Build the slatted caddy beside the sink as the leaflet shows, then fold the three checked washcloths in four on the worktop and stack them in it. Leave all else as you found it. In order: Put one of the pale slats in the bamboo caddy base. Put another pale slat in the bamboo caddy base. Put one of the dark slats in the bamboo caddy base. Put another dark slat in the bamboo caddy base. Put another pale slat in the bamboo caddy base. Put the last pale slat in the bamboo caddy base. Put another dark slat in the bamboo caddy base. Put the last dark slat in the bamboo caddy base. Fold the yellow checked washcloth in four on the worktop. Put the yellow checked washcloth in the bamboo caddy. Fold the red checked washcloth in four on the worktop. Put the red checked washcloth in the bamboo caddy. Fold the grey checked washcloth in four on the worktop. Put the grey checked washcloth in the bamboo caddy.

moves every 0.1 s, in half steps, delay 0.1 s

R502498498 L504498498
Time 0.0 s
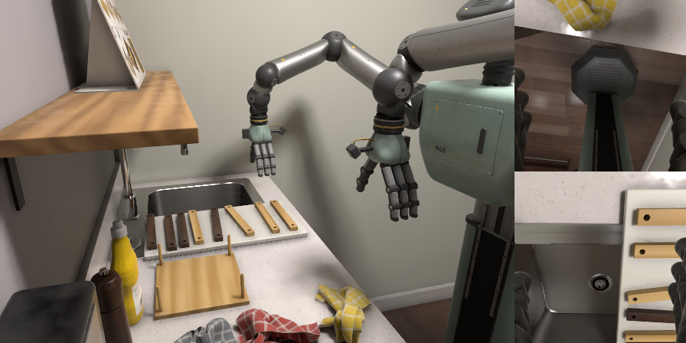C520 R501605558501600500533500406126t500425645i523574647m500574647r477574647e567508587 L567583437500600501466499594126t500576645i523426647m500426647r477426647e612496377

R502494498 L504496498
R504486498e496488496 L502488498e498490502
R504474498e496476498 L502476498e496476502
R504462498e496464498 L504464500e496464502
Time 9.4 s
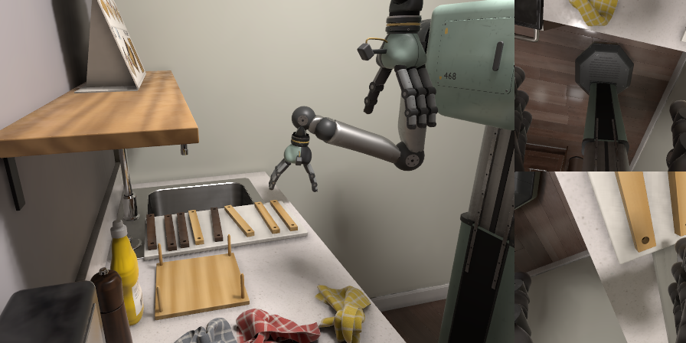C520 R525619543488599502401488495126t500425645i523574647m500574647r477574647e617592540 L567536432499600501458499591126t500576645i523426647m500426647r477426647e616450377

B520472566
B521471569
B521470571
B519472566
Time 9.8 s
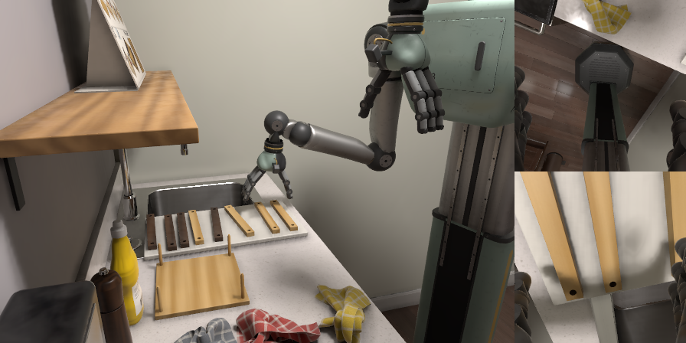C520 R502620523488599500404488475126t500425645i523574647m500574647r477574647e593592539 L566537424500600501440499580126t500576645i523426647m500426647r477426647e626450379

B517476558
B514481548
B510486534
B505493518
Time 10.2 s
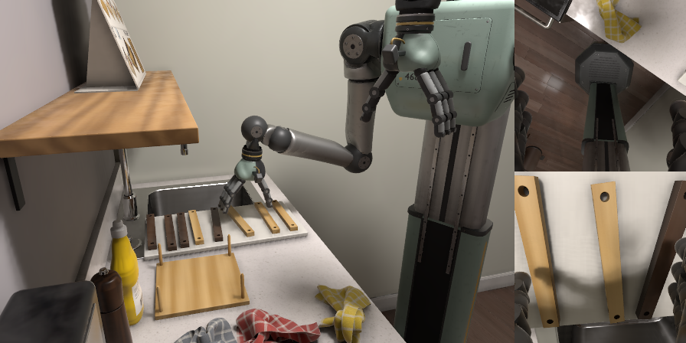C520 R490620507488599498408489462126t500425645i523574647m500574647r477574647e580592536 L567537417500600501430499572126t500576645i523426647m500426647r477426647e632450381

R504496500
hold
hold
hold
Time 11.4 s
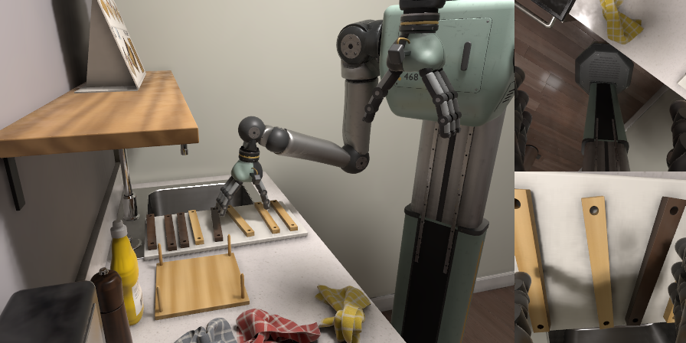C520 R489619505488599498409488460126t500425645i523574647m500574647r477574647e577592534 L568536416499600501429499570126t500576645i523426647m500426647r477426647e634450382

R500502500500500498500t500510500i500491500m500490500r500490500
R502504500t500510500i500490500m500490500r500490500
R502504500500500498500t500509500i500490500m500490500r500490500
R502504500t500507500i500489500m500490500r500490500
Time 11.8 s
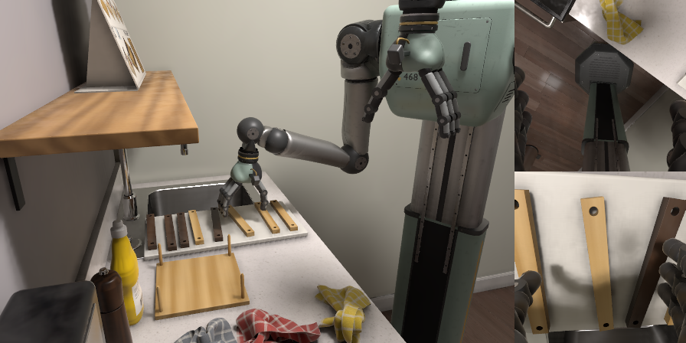C520 R489620504489599498409489460107t500436646i523562647m500561647r477561647e576592534 L567536416499600501429499570126t500576645i523426647m500426647r477426647e634450382

R502504500500500498500t500506500i500489500m500489500r500489500
R502504500t500506499i500489499m500489499r500489499
R500504500500500498500t500507499i500489499m500489499r500489499
R500504500500500496500t500508499i500489500m500489500r500489500
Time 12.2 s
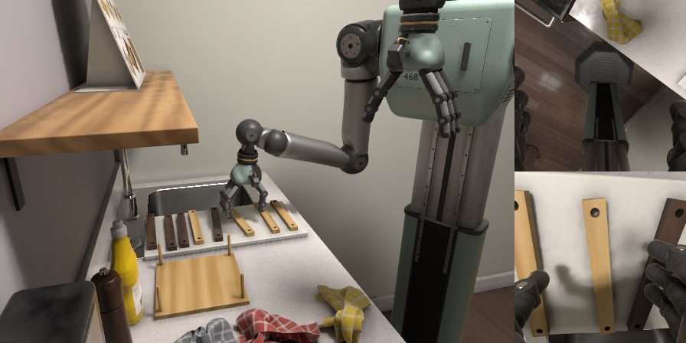C520 R489622504491600498409491460087t500443645i523548646m500548646r477548646e576592534 L567536416499600501429499570126t500576645i523426647m500426647r477426647e634450382

R500504500t500509499i500489500m500489500r500489500
R502504500500498498500t500509500i500489500m500489500r500489500
R502504500500498498500t500510500i500489500m500489500r500489500
R502504500500500498500t500510500i500495500m500495500r500495500
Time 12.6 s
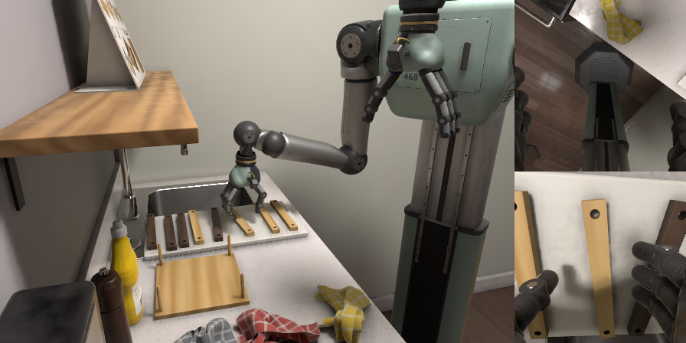C520 R489623504493600498409493460065t500452645i523535646m500535646r477535646e575592533 L567536416499600501429499570126t500576645i523426647m500426647r477426647e634450382

R502504500500500498500t500510500i500495500m500495500r500495500
R502506500500500498500t500511500
R502506500500500496500t500511500i500497500m500497500r500497500
R502504500t500506499i500496499m500496499r500496499
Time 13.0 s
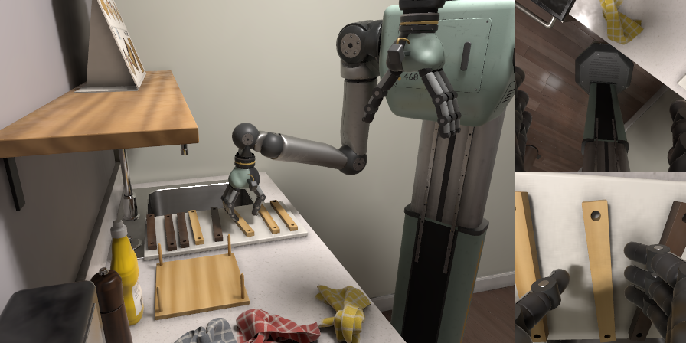C520 R489624504495600499409495460048t500464645i523529646m500529646r477529646e574592532 L567536416499600501429499570126t500576645i523426647m500426647r477426647e634450382

R500504500502500498500t500501500i500499500m500499500r500499500
R500504500t500502500
R502504500500500498500t500507499i500498500m500498500r500498500
R502504500t500516497i500493499m500493499r500493499
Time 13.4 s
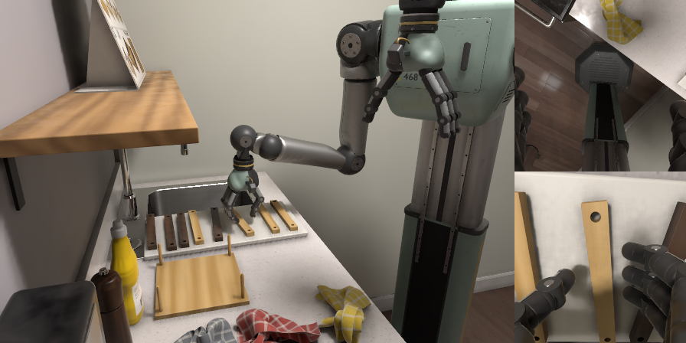C520 R489626504497600500409497460042t500468645i523528646m500528646r477528646e573592532 L567536416499600501429499570126t500576645i523426647m500426647r477426647e634450382

R502504500500500496500t500501500i500501500m500501500r500501500
R502504500i500502501m500502501r500502501
R500504500500498498500
hold
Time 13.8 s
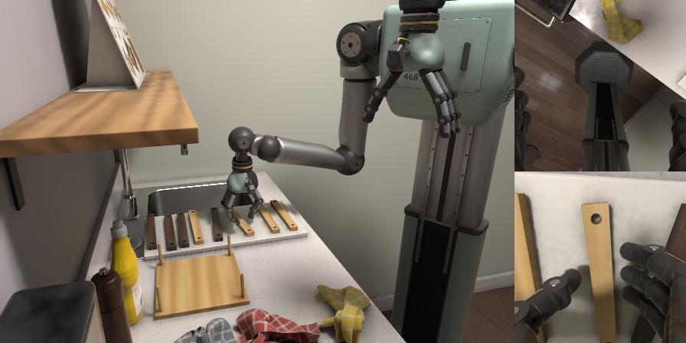C520 R489627504499600500409499460036t500473644i523527647m500527647r477527647e572592531 L567536416499600501429499570126t500576645i523426647m500426647r477426647e634450382

R502502500i500501500m500501500r500501500
hold
R502500502500500498500
R502498502
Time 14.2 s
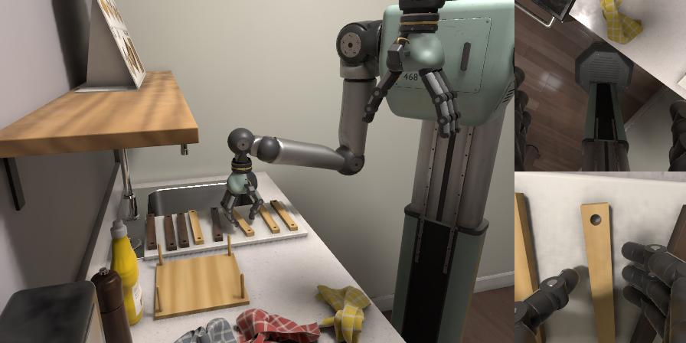C520 R489628504500600500409500459039t500471645i523528647m500528647r477528647e572592531 L567536416499600501429499570126t500576645i523426647m500426647r477426647e634450382

hold
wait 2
R502500500
R502504500
R502508500
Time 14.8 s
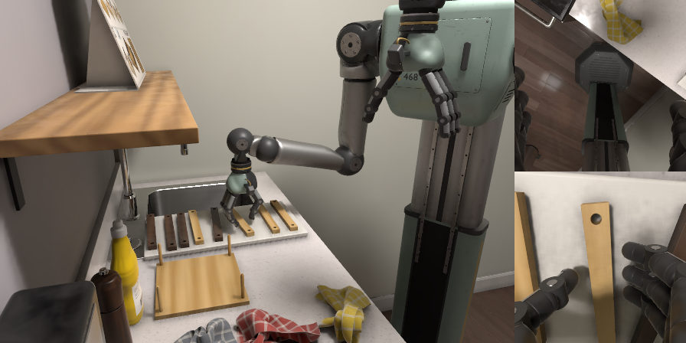C520 R489628504500600500409500459039t500471645i523528647m500528647r477528647e572592531 L567536416499600501429499570126t500576645i523426647m500426647r477426647e634450382

R502512500500500502500
R502514500
R502512500
R502508500
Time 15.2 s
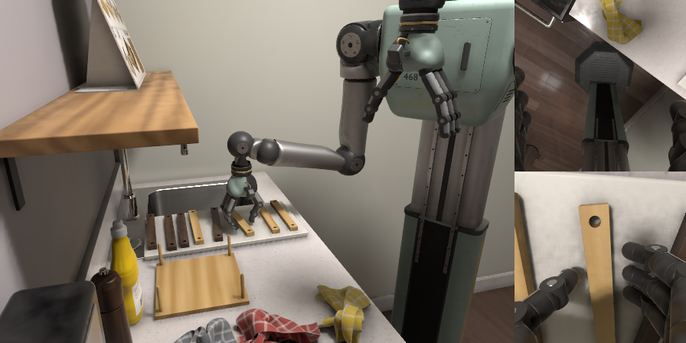C520 R488631504500600500409500459039t500471645i523528647m500528647r477528647e573592531 L567536416499600501429499570126t500576645i523426647m500426647r477426647e634450382

R502506500
hold
hold
hold
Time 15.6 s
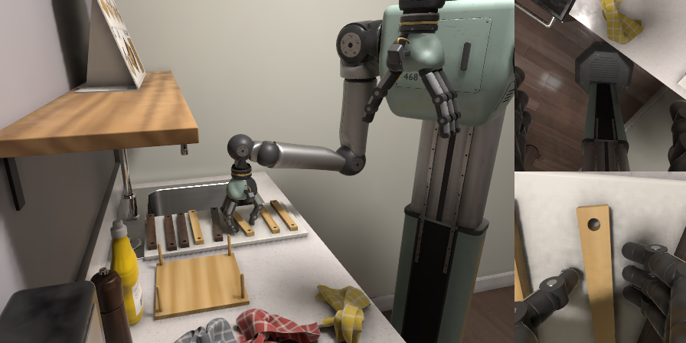C520 R488632503500600500409500459039t500471645i523528647m500528647r477528647e573592531 L567536416499600501429499570126t500576645i523426647m500426647r477426647e634450382

Rt500503501i500496500m500496500r500496500
Rt500504501i500494500m500494500r500494500
Rt500505500
Rt500506500i500494500m500494500r500494500
Rt500506500i500494500m500494500r500494500
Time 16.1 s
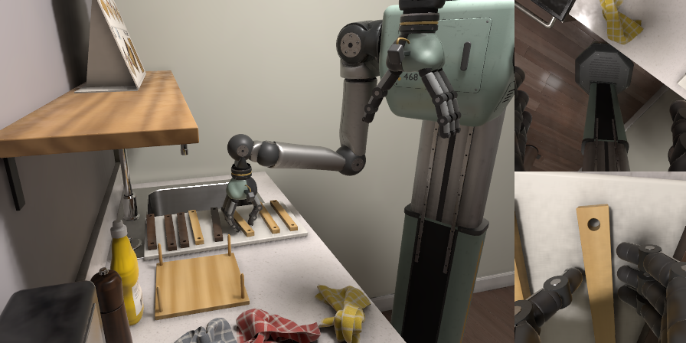C520 R488632503500600500409500459030t500475645i523523647m500523647r477523647e573592531 L567536416499600501429499570126t500576645i523426647m500426647r477426647e634450382

Rt500505500i500494500m500494500r500494500
Rt500505500i500494500m500494500r500494500
Rt500501500i500494500m500494500r500494500
Rt500507498i500497499m500497499r500497499
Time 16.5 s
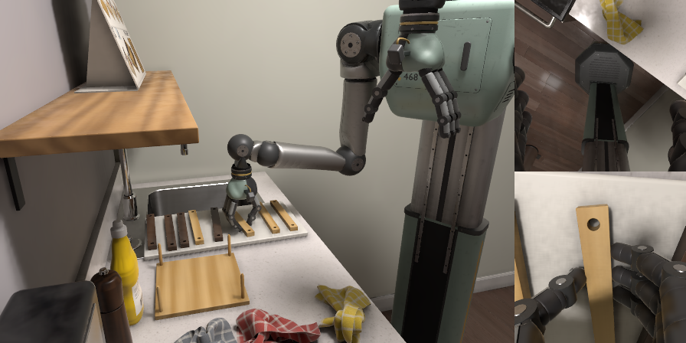C520 R488632503500600500409500459021t500478646i523517647m500517647r477517647e573592531 L567536416499600501429499570126t500576645i523426647m500426647r477426647e634450382

Rt500518493i500493497m500493497r500493497
Rt500528486i500488494m500488494r500488494
Rt500529485i500486494m500486494r500486494
Rt500528486i500484494m500484494r500485494
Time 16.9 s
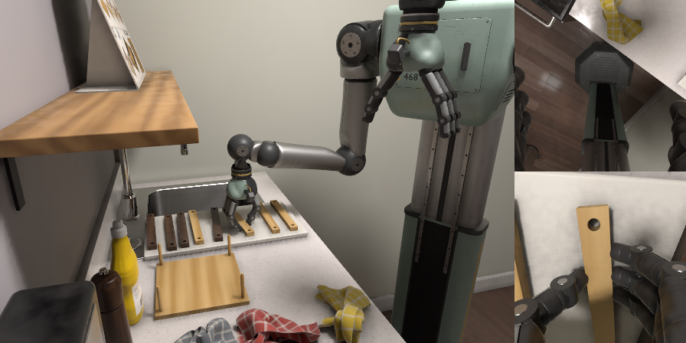C520 R488632503500600500409500459018t500481645i523517647m500517647r477517647e573592531 L567536416499600501429499570126t500576645i523426647m500426647r477426647e634450382

Rr500484494
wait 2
R504494502
R504490502
R502486500
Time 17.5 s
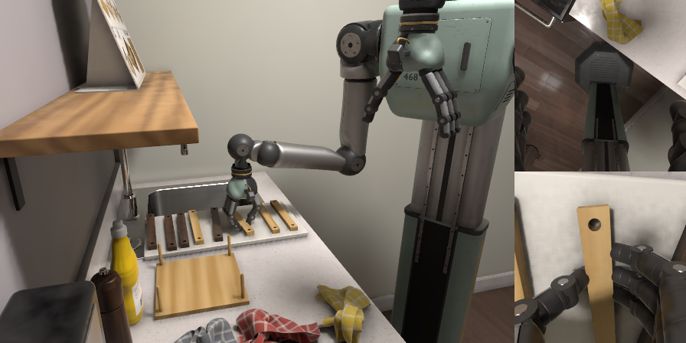C520 R489631504500600500409499459018t500481644i523517647m500517647r477517647e573592531 L567536416499600501429499570126t500576645i523426647m500426647r477426647e634450382

R502480498500502500500
R503476490500504500500
R504472480500506502500
R505470466500508502500
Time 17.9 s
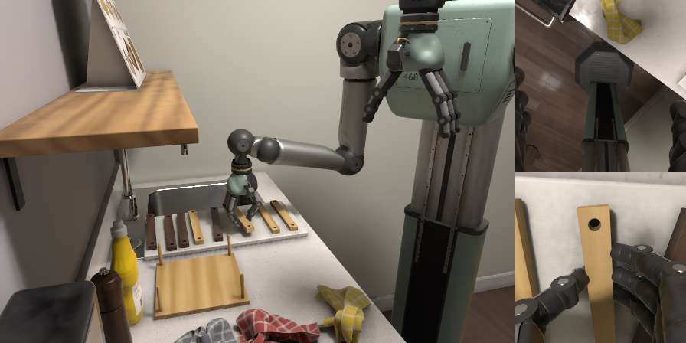C520 R489627502499600500408499461018t500481644i523517647m500517647r477517647e572592531 L567536416499600501429499570126t500576645i523426647m500426647r477426647e634450382

R506472456498510502500
R507472444498514504500
R509472439498516504500
R510476437498512504500
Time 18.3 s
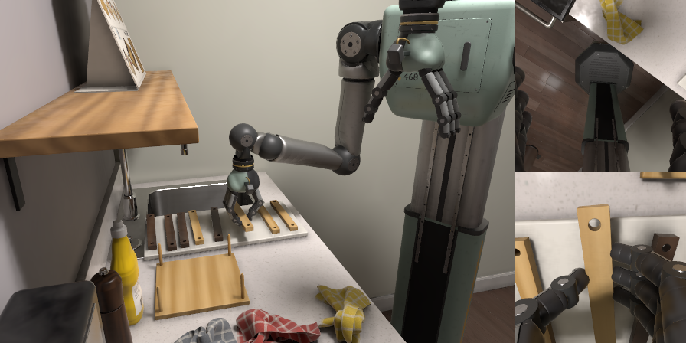C520 R490622491497600499405497469018t500481644i523517647m500517647r477517647e569592531 L567536416499600501429499570126t500576645i523426647m500426647r477426647e634450382

R508482436500510502500
R508486434
R508490434498504500500
R510494433498502500500
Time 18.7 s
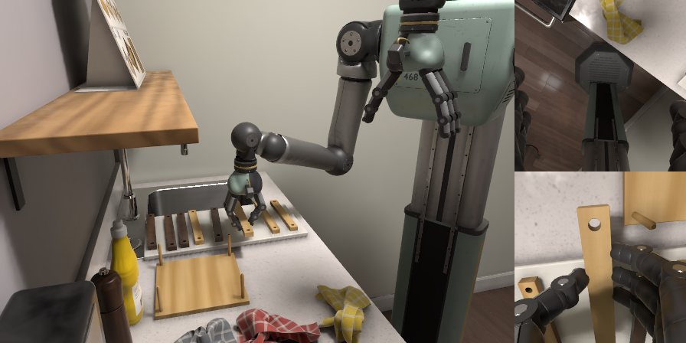C520 R491618477496600499403495475018t500481644i523517647m500517647r477517647e563591529 L567536416499600501429499570126t500576645i523426647m500426647r477426647e634450382

R510496433
R508496434
R508494432
R508496432
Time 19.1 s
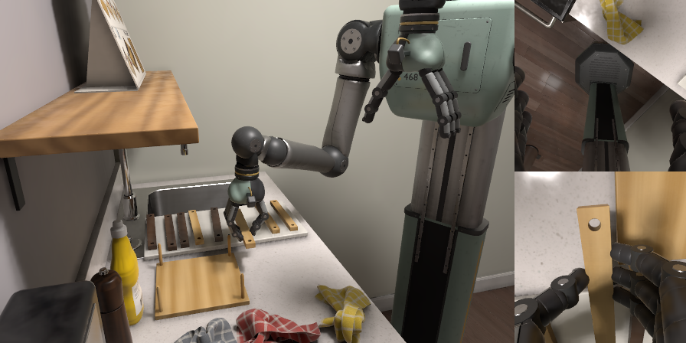C520 R492618463496600499403495476018t500481644i523517647m500517647r477517647e557590522 L568536416499600501429499570126t500576645i523426647m500426647r477426647e634450382

R508496432500500498500
R510496433
R510496435
R507496442
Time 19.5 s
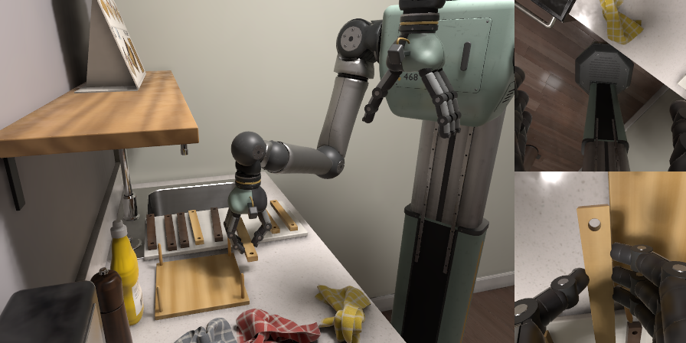C520 R494618447497600500403497476018t500481644i523517647m500517647r477517647e552588514 L567536416499600501429499570126t500576645i523426647m500426647r477426647e634450382

R506496450
R505496464
R504496478
R503498490
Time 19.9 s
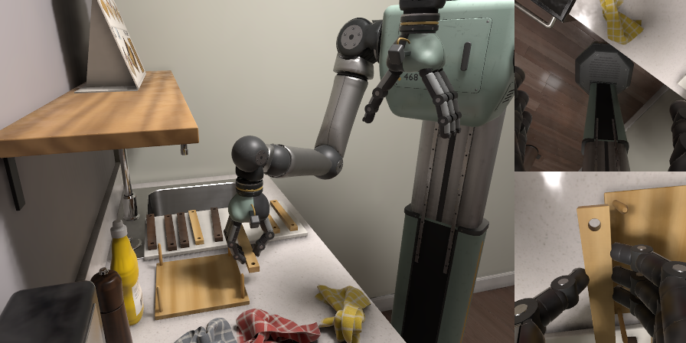C520 R495617438497600499403496476018t500481644i523517647m500517647r477517647e550586507 L568537416499600501429499570126t500576645i523426647m500426647r477426647e634450382

Rt500526488
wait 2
R500498502
R496498502
R492498499500498498500
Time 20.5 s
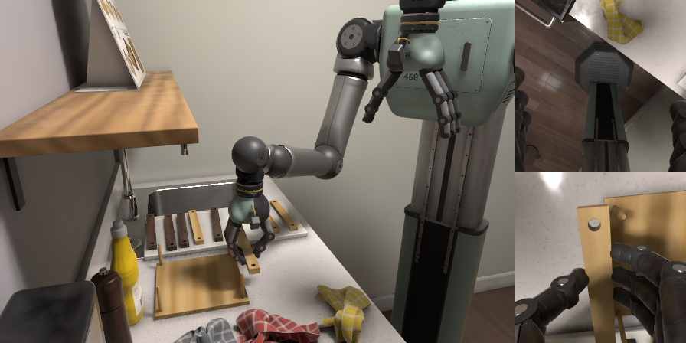C520 R495617437497600499403496476018t500481644i523517647m500517647r477517647e550585506 L568536416499600501429499570126t500576645i523426647m500426647r477426647e634450382

R490496497
R486496497500500498500
R484498497500500496500
R484498497
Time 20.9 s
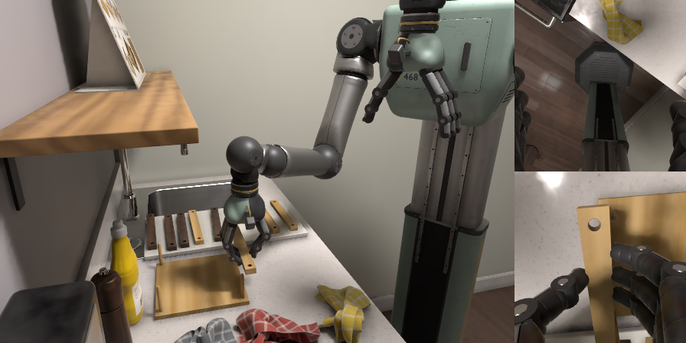C520 R492617436498600499403498475018t500481644i523517647m500517647r477517647e548584504 L568536416499600501429499570126t500576645i523426647m500426647r477426647e634450382

R488496499
R492498501500500500500
R494498499
hold
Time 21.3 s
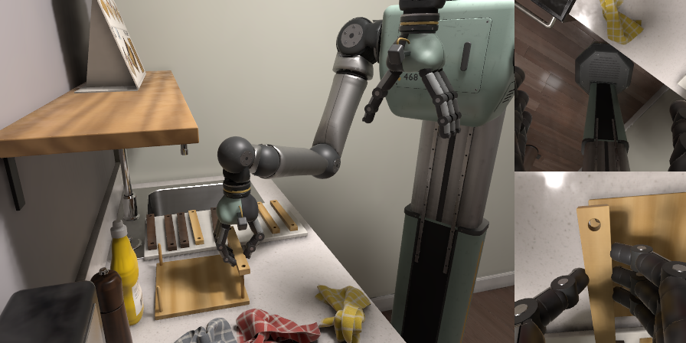C520 R489617435500600499403500475018t500481644i523517647m500517647r477517647e547583502 L568537416499600501429499570126t500576645i523426647m500426647r477426647e634450382

R500496500500500500500
R502498502
hold
hold
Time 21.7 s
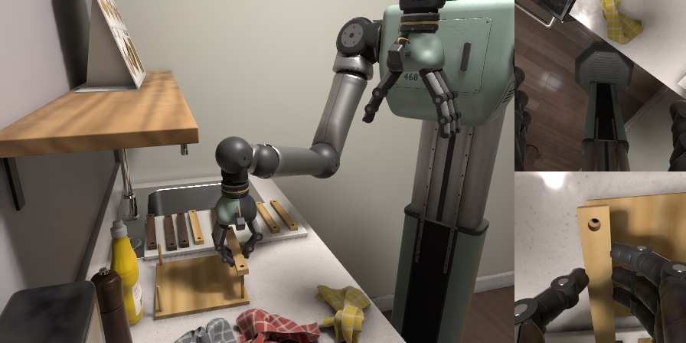C520 R489617435500600499403500475018t500481644i523517647m500517647r477517647e546583501 L568536416499600501429499570126t500576645i523426647m500426647r477426647e634450382

hold
R502500502
R502504502
R502506502
R502508500
R502508500
